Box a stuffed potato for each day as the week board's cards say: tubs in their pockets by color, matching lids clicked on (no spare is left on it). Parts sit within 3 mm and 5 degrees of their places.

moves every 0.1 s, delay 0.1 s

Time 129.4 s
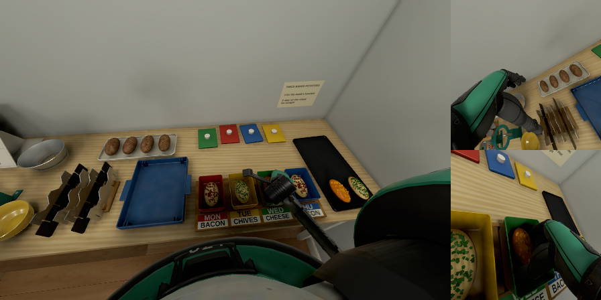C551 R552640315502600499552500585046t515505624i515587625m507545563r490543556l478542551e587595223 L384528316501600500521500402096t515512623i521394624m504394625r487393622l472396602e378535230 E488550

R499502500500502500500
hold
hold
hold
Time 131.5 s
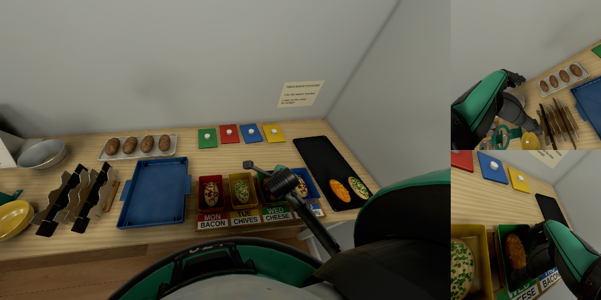C551 R552630315502600499556500583061t515495624i515599625m507543574r490541565l478540558e585596224 L384528316501600500521500402096t515512623i521394624m504394625r487393622l472396602e378535230 E488550

R500493500l500499501
hold
hold
hold
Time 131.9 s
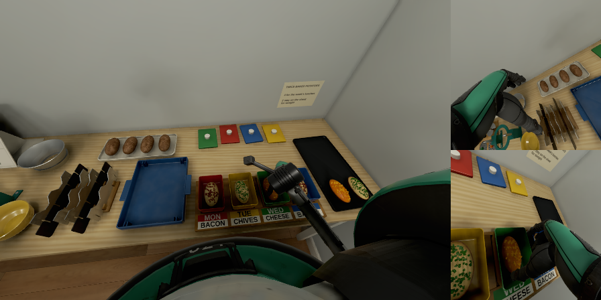C551 R552626315502600499556500583061t515495624i515599625m507543574r490540566l478539559e585597226 L384528316501600500521500402096t515512623i521394624m504394625r487393622l472396602e378535229 E488550

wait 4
R500500500m500500501
Rt500498500i502502500m499501512
Rt500495500i505505500m498512533
R500500500t501494499i507506499m499542547
Rt501495499i506505499m500555538
Rm502545518
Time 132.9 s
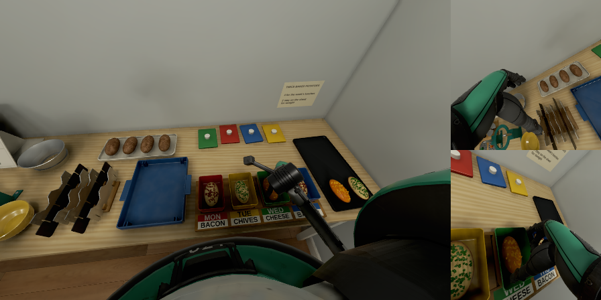C551 R552626315502600499556500583074t515490624i520603625m505555609r490540566l478539559e585597226 L384528316501600500521500402096t515512623i521394624m504394625r487393622l472396602e378535230 E488550

Rm501528502
Rm501512499
hold
R500502504t500505501i500494501m500494499
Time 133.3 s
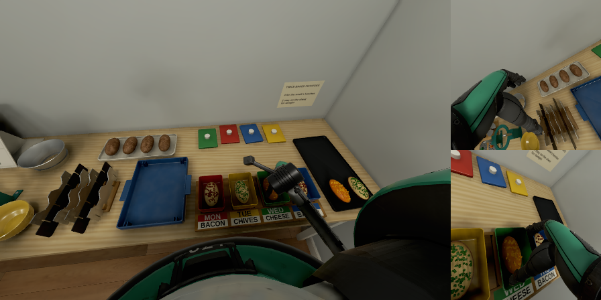C551 R552626315502600499556500583096t515488623i523606624m506605626r490540566l478539559e585597226 L384528316501600500521500402096t515512623i521394624m504394625r487393622l472396602e378535229 E488550

R499504511500498500500t500511501i500489501m500488499
R498505521500496500500t499514501i500488501m500489500
R497505531500495500500t499513500i501488500m500488500
R497503541500494500500t500512500i501488500m500487500
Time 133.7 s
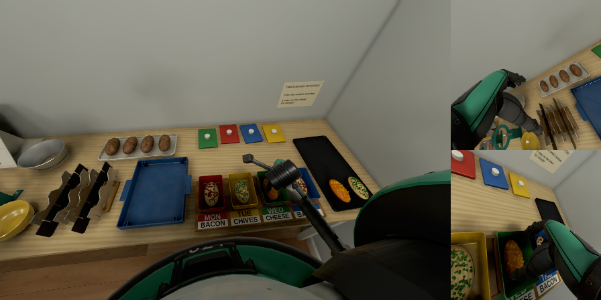C551 R551627320502600499553500585082t515498624i523595625m506595625r490540566l478539559e584598230 L384528316501600500521500402096t515512623i521394624m504394625r487393622l472396602e378535230 E488550

R496501548500492500500t500513500i500489500m500488500
R495500552501492500500t500506500i500489500m500489500e495502544
R495500553501492500500t500505500i500495500m500495500
R495499553500491500500t500503500i500496500m500496500
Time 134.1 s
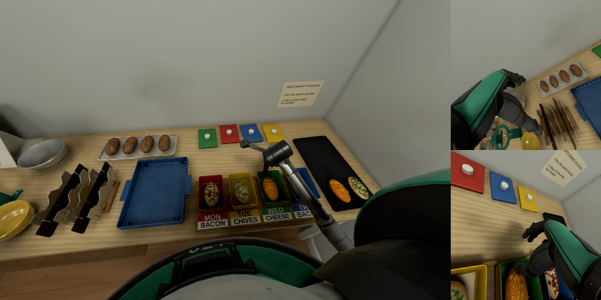C551 R550628339502600499544500590054t515512624i524581626m506581625r490540566l478539559e581600246 L384528316501600500521500402096t515512623i521394624m504394625r487393622l472396602e378535229 E488550

R495499553500491500500t500503500i500498500
R495499553501491501500t500501500i500499500m500499500
R495500552501491501500t500506499i500496499m500496499r500500499l500500499
R495500552501492500500t500501500i500499500m500499500r499500500l501500500
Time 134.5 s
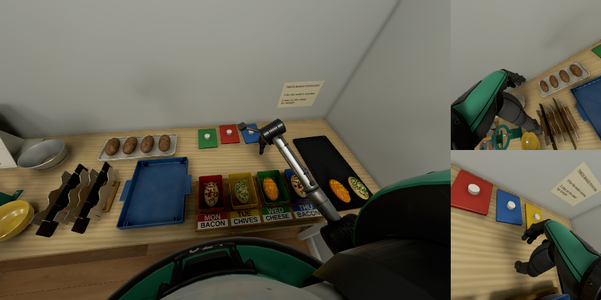C551 R547628362502600498532501595047t515515624i524577626m506577625r490540566l478539559e577598265 L384528316501600500521500402096t515512623i521394624m504394625r487393622l472396602e378535229 E488550

R495500553501492500500t500507500i500496500m500497500r500500499l501500499
R495501553501492500500t500499501i500502501m500502501r500500501l500500501
R495504553501491500500t500499500l500500501
R496509549501492500500t500497500i500502500m500502500
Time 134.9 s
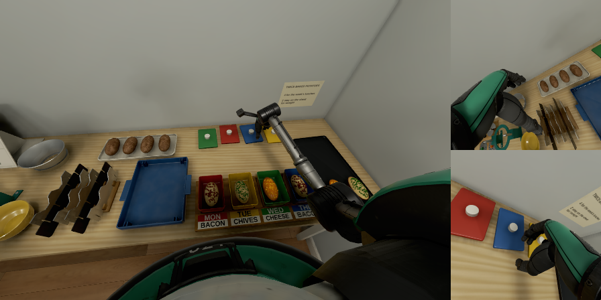C551 R545629388502600498518502598041t515519625i524575626m506575625r490540566l479539559e569588287 L384528316501600500521500402096t515512623i521394624m504394625r487393622l472396602e378535229 E488550

R497514542501494501500
R497517530501495501500
R499518516
R499514505
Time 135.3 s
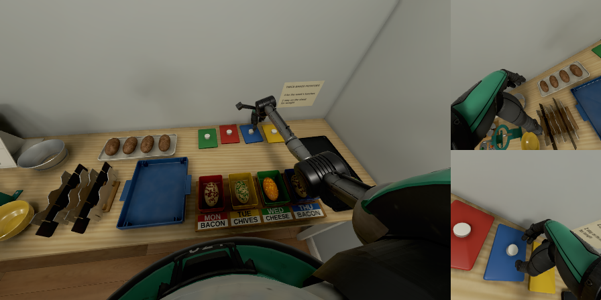C551 R543635403501600498509502600045t515517624i524577626m506577625r490540566l479539560e562578298 L384528316501600500521500402096t515512623i521394624m504394625r487393622l472396602e378535229 E488550

R500507501
hold
hold
hold
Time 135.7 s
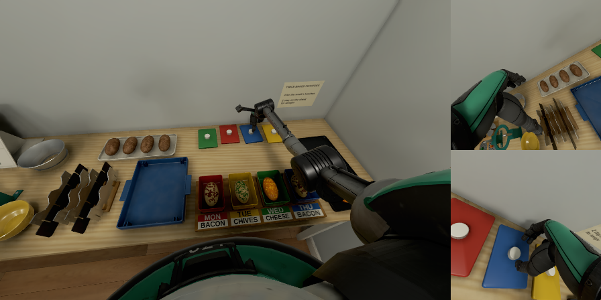C551 R543638404501600499509501600045t515517624i524577626m506577625r490540566l479539560e561578299 L384528316501600500521500402096t515512623i521394624m504394625r487393622l472396602e378535230 E488550

R499505498501499500500
R498510497
R498513498
R499512499
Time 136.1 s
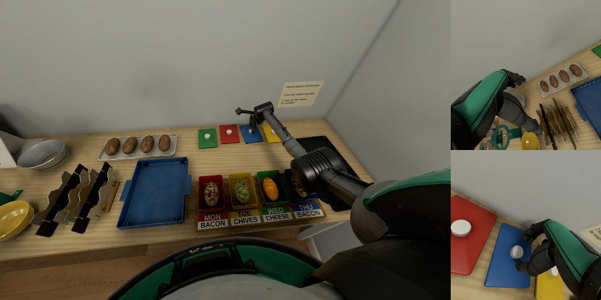C551 R543641404501600500508500600045t515517624i524577626m506577625r490540566l479539560e562579298 L384528316501600500521500402096t515512623i521394624m504394625r487393622l472396602e378535229 E488550

R499510500
R500508500
R500504500
hold
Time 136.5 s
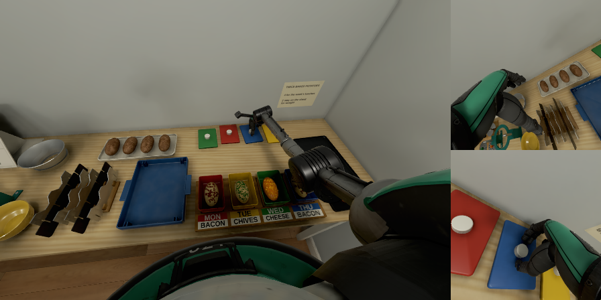C551 R542645404501600500508500600045t515517624i524576626m506577625r490540566l479539560e560578299 L384528316501600500521500402096t515512623i521394624m504394625r487393622l472396602e378535230 E488550

hold
Rt500506500i500495500m500495500
hold
Ri500495500m500495500
Rt500505500i500494500m500495500
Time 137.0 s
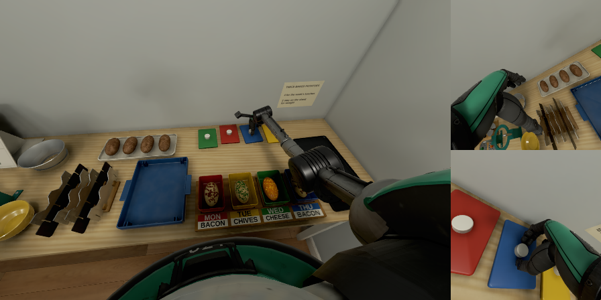C551 R542645404501600499508501600036t515521624i524572626m506572625r490540566l479539560e560578299 L384528316501600500521500402096t515512623i521394624m504394625r487393622l472396602e378535230 E488550

Rt500505500i500495500m500495500
Ri500494500m500495500
Rt500505500i500494500m500495500
Rt500506500i500494500m500495500
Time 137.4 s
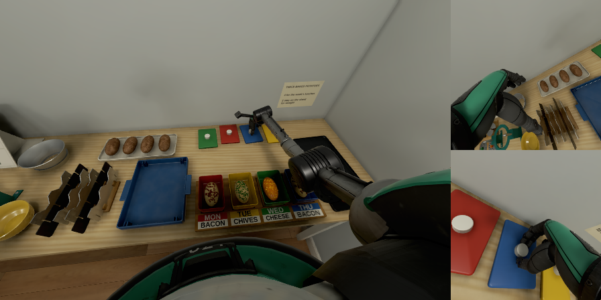C551 R542645404501600499508501600027t515524625i524566626m506566625r490540566l479539560e560578299 L384528316501600500521500402096t515512623i521394624m504394625r487393622l472396602e378535230 E488550

Rt500506500i500500499m500495500
Rt500501499m500495500
Rt500503499i499498499m500499500
Rt501511497i499492499m500497498r500500499l500500499
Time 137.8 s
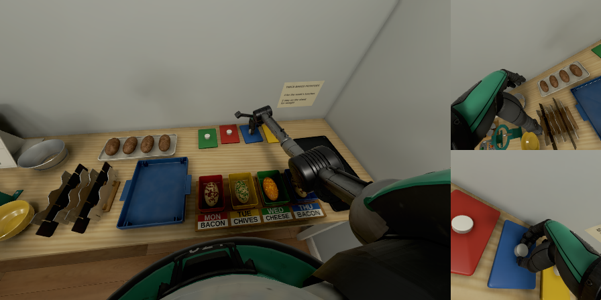C551 R542644404501600499508500600024t515525625i524566625m506562626r490540566l479539560e560578299 L384528316501600500521500402096t515512623i521394624m504394625r487393622l472396602e378535230 E488550

Rt502520495i499489498m500494497r500500497l501500497
Rt502525493i498487497m499490496
Rr500500497l501501497
Ri498487496r500500497l501500497
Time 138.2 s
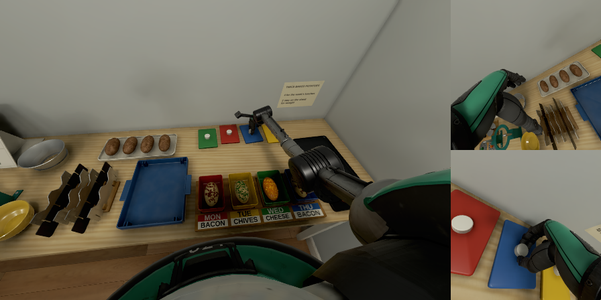C551 R542645404501600500508500600020t515527624i524564626m506561625r490540564l479539557e560578299 L384528316501600500521500402096t515512623i521394624m504394625r487393622l472396602e378535230 E488550

R500499500m500491496r500500497l500500498
R500495500r500500497l500500498
R500488499
R501480499t503523493r500501497l500501498
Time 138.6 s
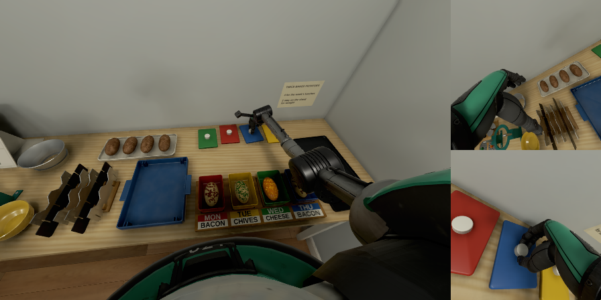C551 R542643403501600499508500600020t514527625i525564626m506561625r490540560l479539554e560578298 L384528316501600500521500402096t515512623i521394624m504394625r487393622l472396602e378535229 E488550

R502472494
R505465486
R511467474r500501498l500501498
R516473464e531519472
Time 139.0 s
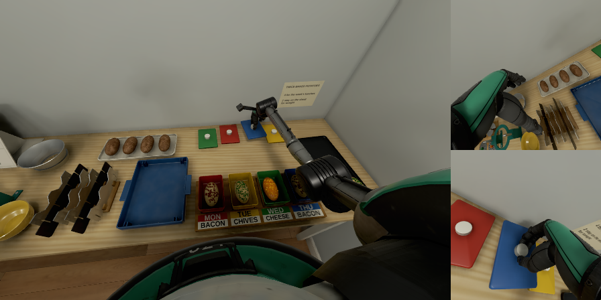C551 R544631399501600500508500600020t514527625i525564626m506561625r490541558l479540552e565582294 L384528316501600500521500402096t515512623i521394624m504394625r487393622l472396602e378535229 E488550

R519482457499501501500e533519467
R520489453499502501500t504523493i497486495r499501499l500501500e531517464
R520495452
R520498452499501500500
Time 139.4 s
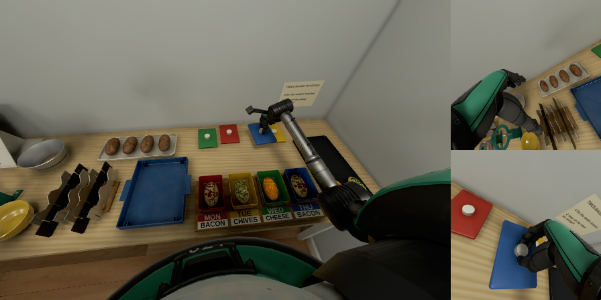C551 R552624381501600500511500599020t514527625i525564626m506561625r490542556l478542551e578590280 L384528316501600500521500402096t515512623i521394624m504394625r487393622l472396602e378535230 E488550

R521500452
R521501452499501500500
R521501452499502500500
R521500453
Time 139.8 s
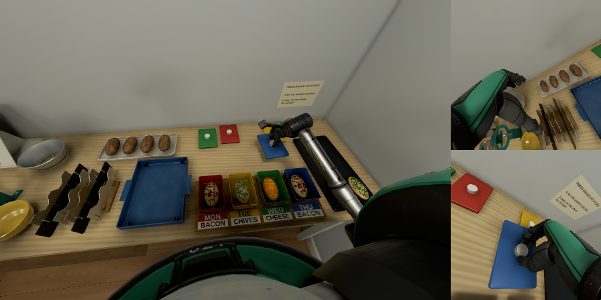C551 R561623361501600500512500599020t515527625i525564626m506561625r490542556l478542551e590594262 L384528316501600500521500402096t515512623i521394624m504394625r487393622l472396602e378535230 E488550

R521500453499501500500
R521500452499501500500
R521501452499502500500
R521502453
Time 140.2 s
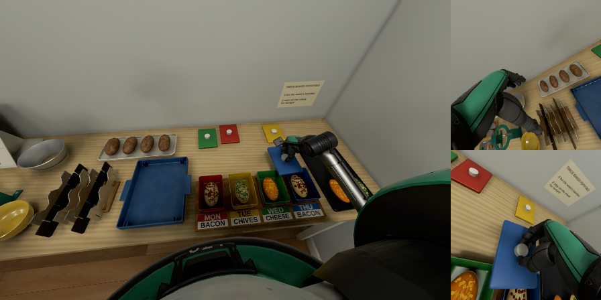C551 R570623340501600500514500599020t515527625i525564626m506561625r490542556l478542551e598592241 L384528316501600500521500402096t515512623i521394624m504394625r487393622l472396602e378535230 E488550

R520502456500501500500
R518502460500501500500
R515504468
R510506478499501500500
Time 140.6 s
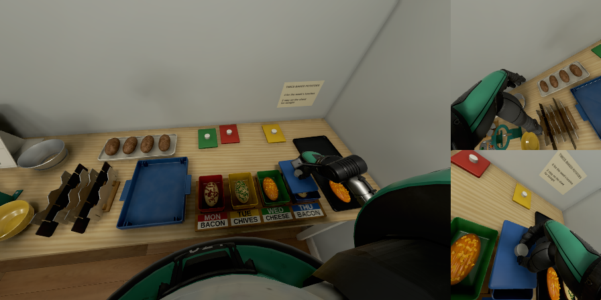C551 R579624322501600500516499599020t515527625i525564626m506561625r490542556l478542551e600586219 L384528316501600500521500402096t515512623i521394624m504394625r487393622l472396602e378535230 E488550

R506506488
hold
hold
hold
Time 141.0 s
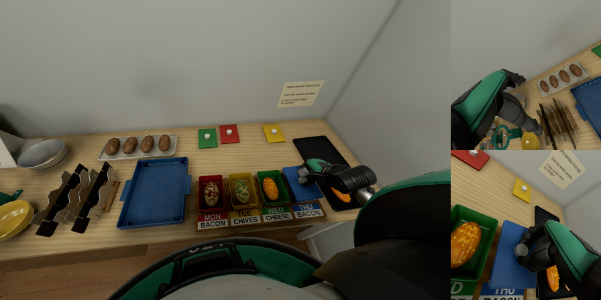C551 R581626317501600500517500599020t515527625i525564626m506561625r490542556l478542551e600582211 L384528316501600500521500402096t515512623i521394624m504394625r487393622l472396602e378535230 E488550

hold
R503501501500503500500
R505503503500505499500
R504504502t504522493i497485495m500492497r500501500
